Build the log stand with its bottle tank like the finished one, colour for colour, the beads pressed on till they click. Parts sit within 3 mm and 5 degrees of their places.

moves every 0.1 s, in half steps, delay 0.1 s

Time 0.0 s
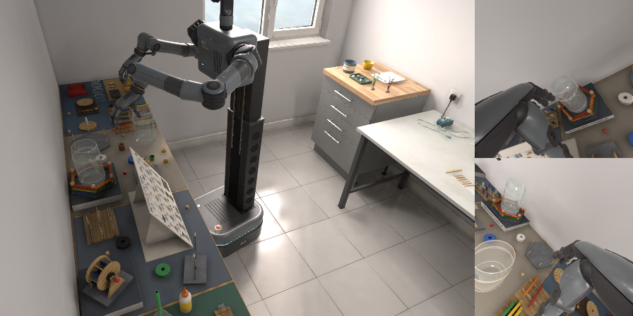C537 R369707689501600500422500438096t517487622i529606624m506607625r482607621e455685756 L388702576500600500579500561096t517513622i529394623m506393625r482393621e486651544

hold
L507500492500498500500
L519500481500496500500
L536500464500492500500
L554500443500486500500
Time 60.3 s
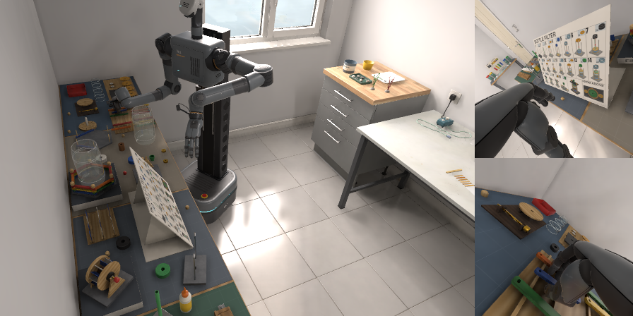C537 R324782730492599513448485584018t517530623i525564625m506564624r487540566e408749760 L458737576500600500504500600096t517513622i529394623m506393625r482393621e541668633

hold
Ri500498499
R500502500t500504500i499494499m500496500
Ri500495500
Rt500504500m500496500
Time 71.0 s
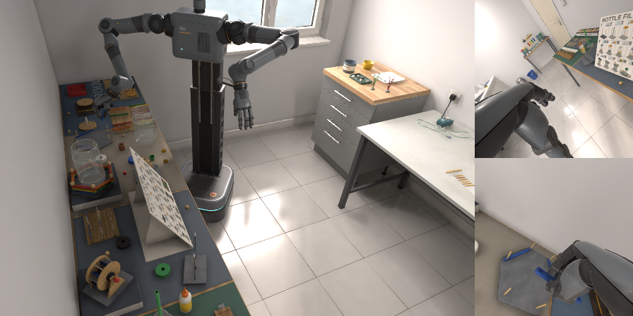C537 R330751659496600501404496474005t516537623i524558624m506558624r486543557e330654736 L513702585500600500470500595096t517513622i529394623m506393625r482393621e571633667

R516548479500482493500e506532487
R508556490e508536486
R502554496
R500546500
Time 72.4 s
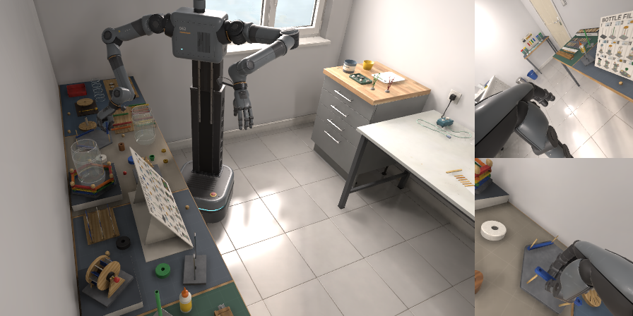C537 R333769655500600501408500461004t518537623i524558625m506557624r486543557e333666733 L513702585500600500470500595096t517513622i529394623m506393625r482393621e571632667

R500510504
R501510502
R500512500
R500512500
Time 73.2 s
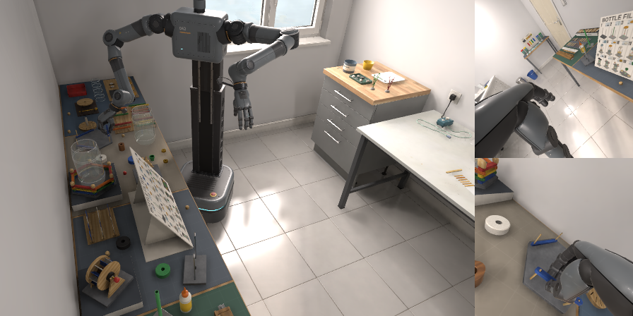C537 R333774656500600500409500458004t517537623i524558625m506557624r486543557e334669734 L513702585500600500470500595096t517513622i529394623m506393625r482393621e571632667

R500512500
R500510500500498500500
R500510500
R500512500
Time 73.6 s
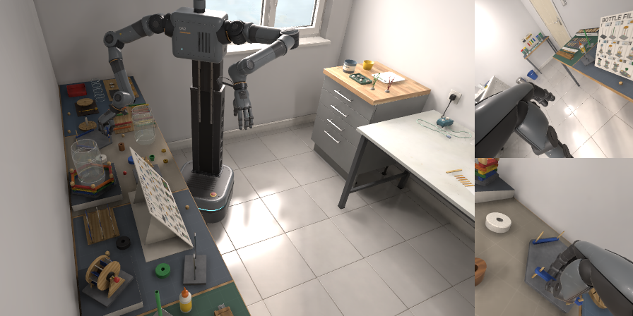C537 R333776656500600500410500457004t517537623i524558625m506557624r486543557e335671733 L513702585500600500470500595096t517513622i529394623m506393625r482393621e571632667

R500512500
R500510500
R498510501
R500512500
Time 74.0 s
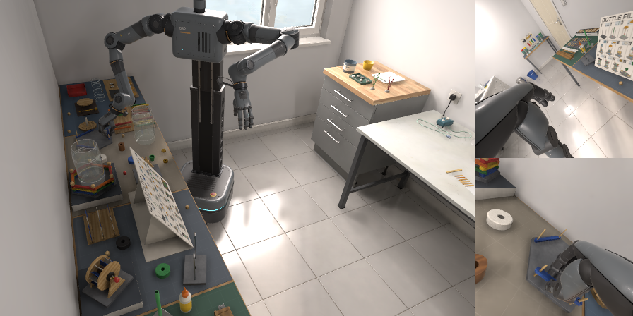C537 R333779656500600500410500457004t517537623i524558625m506557624r486543557e335673733 L513702585500600500470500595096t517513622i529394623m506393625r482393621e571632667

R500512500t504533483m500485492
R500510500
R500508500
R500506500
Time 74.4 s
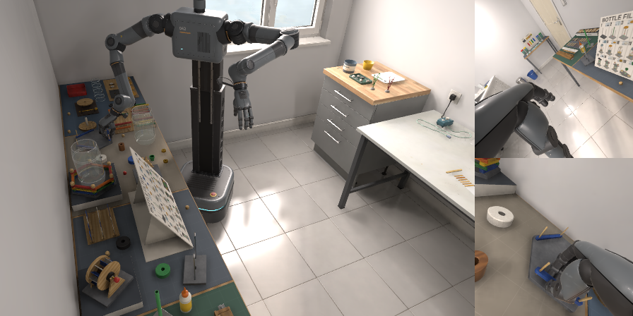C537 R333781656500600500410500457004t517537623i524558625m506557624r486543557e336674733 L513702585500600500470500595096t517513622i529394623m506393625r482393621e571632667

R500504500
hold
hold
Rt502518494i499489496m500492497
Rt500499500i500499500m500499500
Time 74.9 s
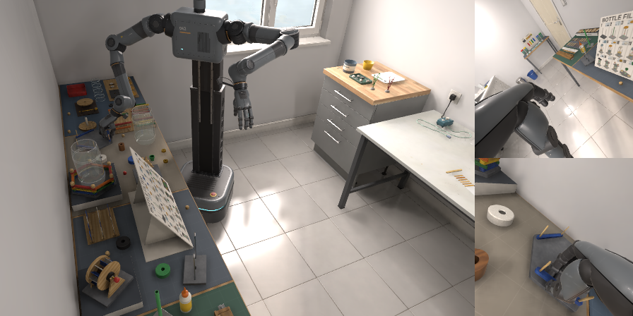C537 R333782656500600500410500457004t517536623i524557625m506557624r486543557e337675733 L513702585500600500470500595096t517513622i529394623m506393625r482393621e571632667

Ri500501500m500501500
Rt500499500i500502500m500502500
Ri500503500m500502500
Rt500499500i500503500m500503500
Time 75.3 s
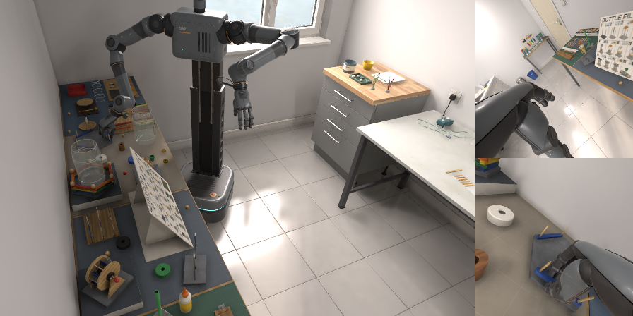C537 R333782656500600500410500457009t517533624i525559625m506559624r486543557e337675733 L513702585500600500470500595096t517513622i529394623m506393625r482393621e571632667

Rt500493499i501508500m500507500r500499504
Rt500494500i501508500m500506500r500499505
Ri501508500r500499505
Rr500499505
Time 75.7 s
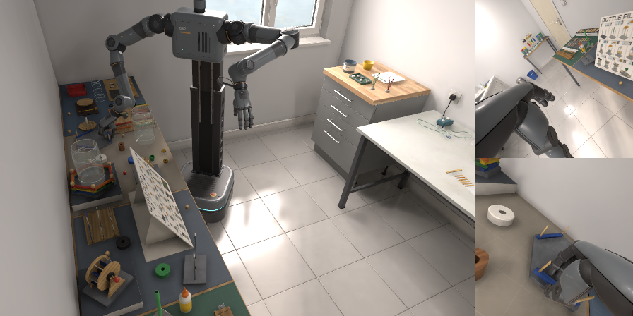C537 R334782656500600500410500457020t517529623i525565624m506565624r487542560e337675733 L513702585500600500470500595096t517513622i529394623m506393625r482393621e571632667

Rr500499504
Rr500499504
R500492500i500500501
R500476500i500499500e488478500
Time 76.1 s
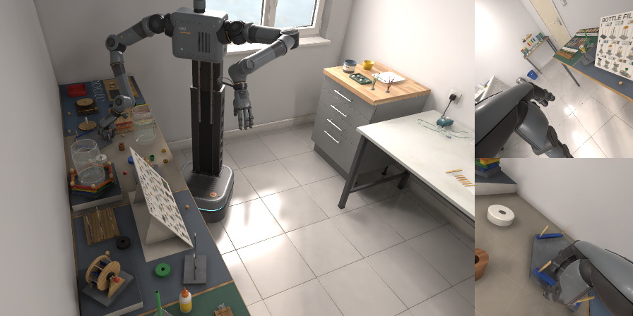C537 R334782656500600500410500457024t517527624i526569624m506566624r487541566e337675733 L513702585500600500470500595096t517513622i529394623m506393625r482393621e571632667

R500452500i500497500
R500430500
R501416502i500498500
R502412499
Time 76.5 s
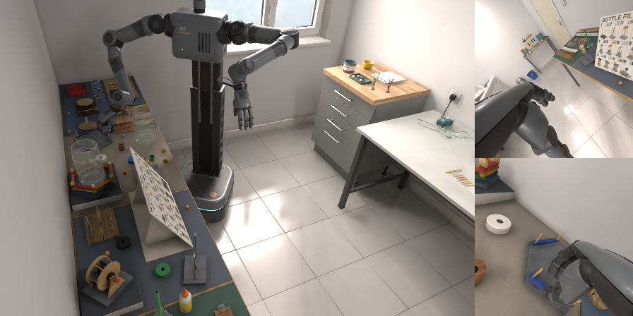C537 R333772656500600500410500457023t517527624i525567625m506566624r487540567e333668734 L513702585500600500470500595096t517513622i529394623m506393625r482393621e571633667

R502412499
R500412500e485424506
R500412500
R502412499
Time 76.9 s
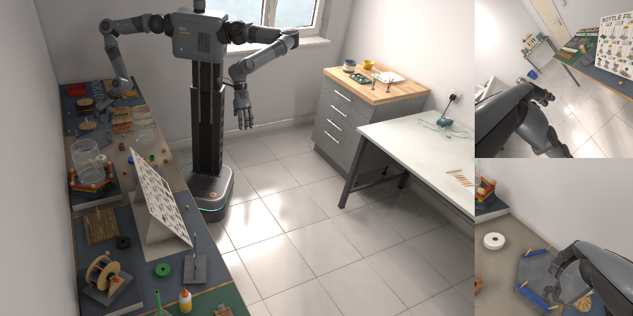C537 R333753656500600500410500457023t517527624i525566625m506566624r487540567e330653737 L513702585500600500470500595096t517513622i529394623m506393625r482393621e571633667

R502412499
R500410500
R500412500
R502412499
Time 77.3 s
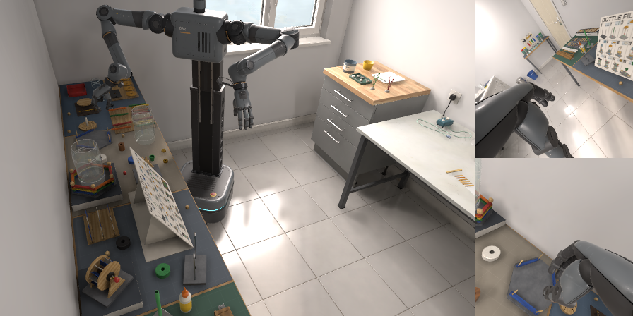C537 R333734656500600500410500457023t517527624i525566625m506566624r487540567e329636738 L513702585500600500470500595096t517513622i529394623m506393625r482393621e571633667

R502424499
R500444500
R500468500499500498500
R500486500
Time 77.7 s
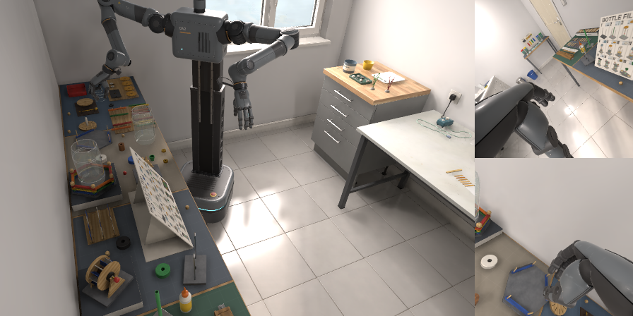C537 R333718656500600500410500457023t517527624i525566625m506566624r487540567e332621740 L513702585500600500470500595096t517513622i529394623m506393625r482393621e571633667

R498498501500500500500
hold
R500500500
R502500499
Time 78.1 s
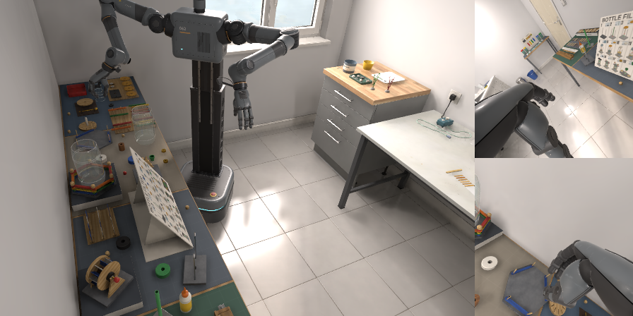C537 R333716656500600499410500457023t517527624i525566625m506566624r487540567e333618740 L513702585500600500470500595096t517513622i529394623m506393625r482393621e571633667

R508502493500496500500
R517506485502490499500
R528508477501484497500
R536510467501480497500
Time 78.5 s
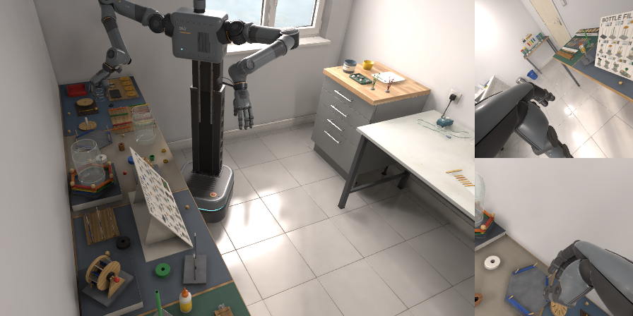C537 R335717654501600500411501454023t517527624i525566625m506566624r487540567e332621740 L513702585500600500470500595096t517513622i529394623m506393625r482393621e571633667

R546512459501474497500e485560490
R553510455498470497500e489576493
R553506455496470498500e492584498
R548500456496472498500e496590498
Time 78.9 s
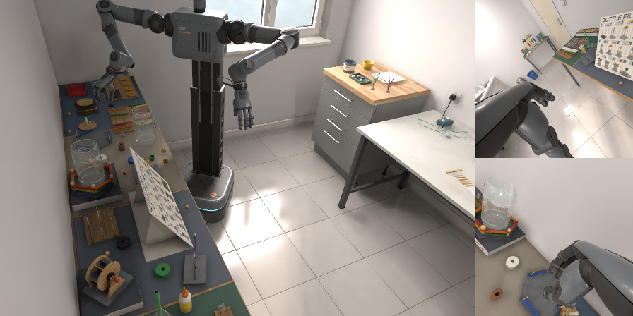C537 R345719646503600500421503438023t517527624i525566625m506566624r487540567e329633738 L513702585500600500470500595096t517513622i529394623m506393625r482393621e571632667

R540496458495474499500e505602504
R527494463493478500500e513604514
R509492472493484500500e523604519
R493494483494490501500e531602526
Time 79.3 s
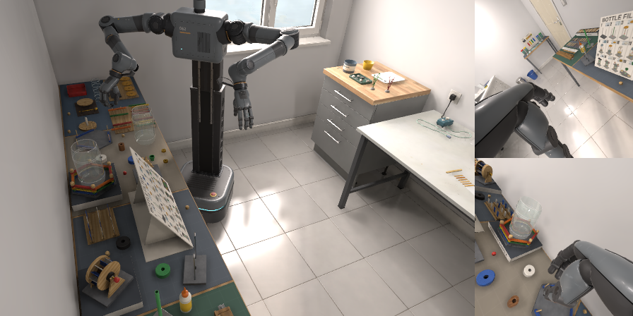C537 R354718636504600497435501424023t517527624i525566625m506566624r487540567e330655739 L513702585500600500470500595096t517513622i529394623m506393625r482393621e571632667

R475496496495494503500e540598530
R460502507498498504500e547592533
R449508520500502504500e552582534
R446514531502506503500e555570535
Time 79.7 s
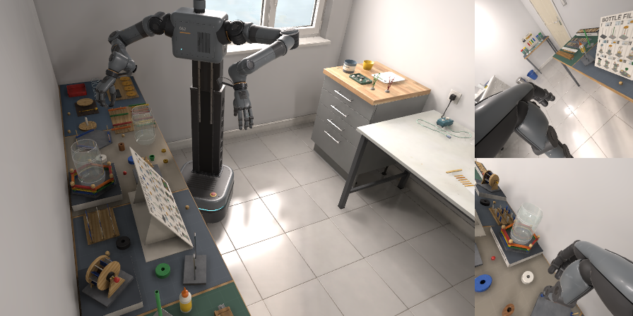C537 R349717634503600494439497421023t517527624i525566625m506566624r487540567e338676745 L513702585500600500470500595096t517513622i529394623m506393625r482393621e571633667

R444520540505508504500e553558531
R449522544506508503500e551548528
R457520541506508503500e543538521
R466518536505508501500e535528516
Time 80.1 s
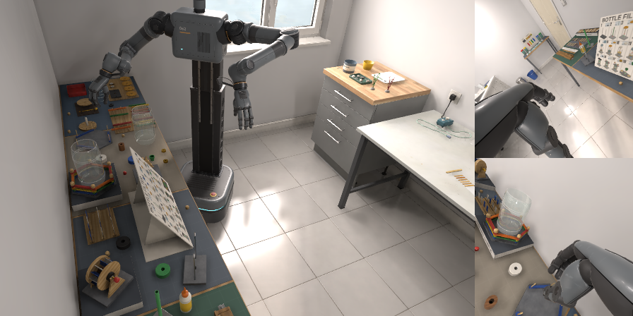C537 R337721642501600496436498423023t517527624i525566625m506566624r487540567e350689752 L513702585500600500470500595096t517513622i529394623m506393625r482393621e571632667

R476512526505504501500e523518512
R488508514503502501500e512508505
R496504505
hold
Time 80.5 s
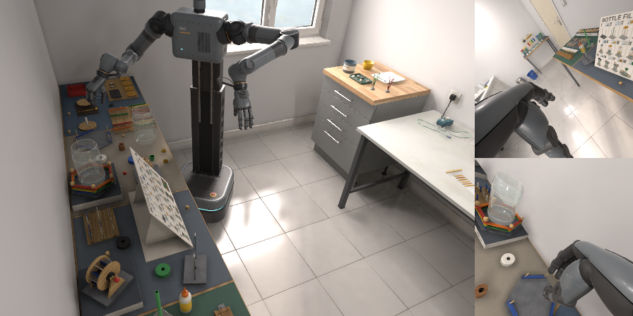C537 R332724648500600500433500426023t517527624i525566625m506566624r487540567e356693755 L513702585500600500470500595096t517513622i529394623m506393625r482393621e571633667

hold
R500484500
R499472503500496500500
R492472514500486500500
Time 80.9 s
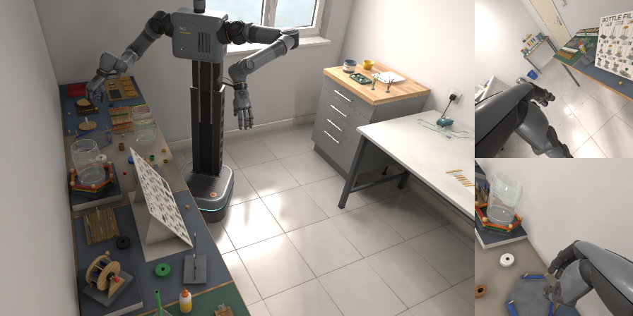C537 R331722648500600499433500426023t517527624i525566625m506566624r487540567e355693755 L513702585500600500470500595096t517513622i529394623m506393625r482393621e571633667

R486480527502474499500
R481490534502468499500
R480496537500466500500
R480500537500466500500
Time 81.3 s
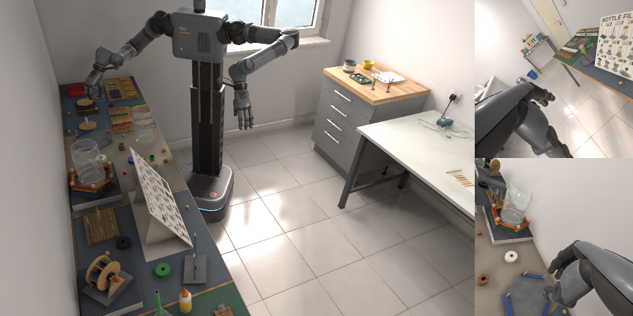C537 R328718654500600500449501414023t517527624i525566625m506566624r487540567e354688761 L513702585500600500470500595096t517513622i529394623m506393625r482393621e571633667

R481500534500466500500
R480500533500466500500
R481500534500466500500
R479500535500466500500
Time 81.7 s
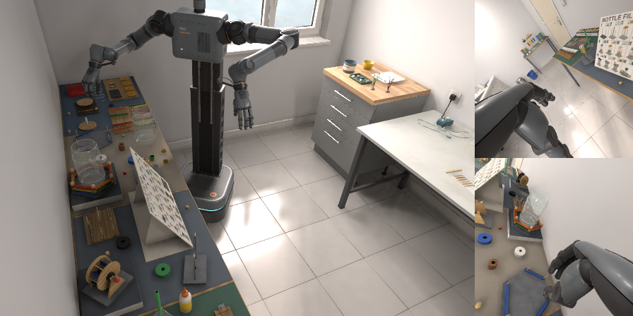C537 R324718662500600500473500404023t517527624i525566625m506566624r487540567e354682770 L513702585500600500470500595096t517513622i529394623m506393625r482393621e571633667

R479498535500466500500
R481500534500466500500
R483500531500470500500
R487500521500478500500
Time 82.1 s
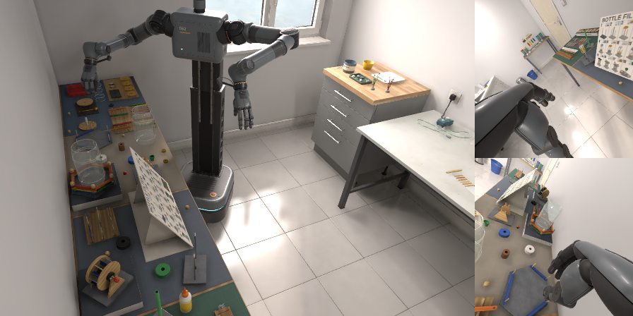C537 R320718669500600500498500400023t517527624i525566625m506566624r487540567e353676775 L513702585500600500470500595096t517513622i529394623m506393625r482393621e571633667

R492498514500484500500
hold
R499500503
hold
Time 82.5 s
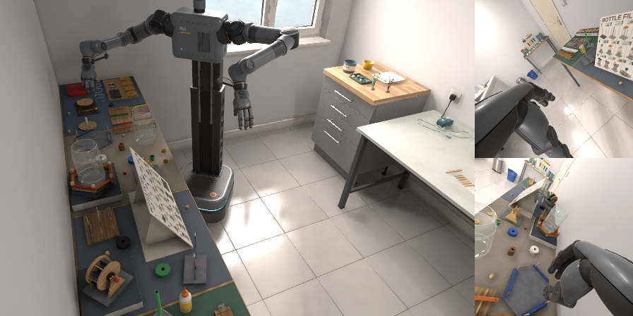C537 R318718672500600499507499400023t517527624i525566625m506566624r487540567e353674776 L513702585500600500470500595096t517513622i529394623m506393625r482393621e571633667

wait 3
B500500502
B500500510
B500500522
R502500499 L503500501 B500500536
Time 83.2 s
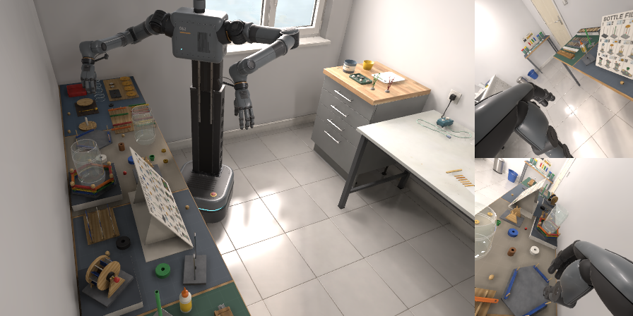C537 R319718670500600499509499400023t517527624i525566625m506566624r487540567e352674775 L516702586500600500468500595096t517513622i529394623m506393625r482393621e572633668

R504498498 B500500547
B500500556
R504498498 L504500500 B500500562
L503500501 B500500569
